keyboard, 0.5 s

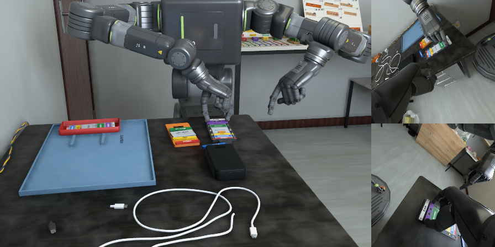R 91 386 1093, 0 100 0, 100 0 6, 29, tips 14 17 124, 15 77 125, 6 45 62, -10 42 56, -22 41 51. L 296 339 1022, 11 99 2, 97 -11 23, 0, tips 33 -77 94, 28 -109 121, 6 -41 64, -10 -37 59, -22 -37 55. Base. Camera 1161, 0 35 94, 100 1 0

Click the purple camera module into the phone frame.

R> a3 f12 s1 x15
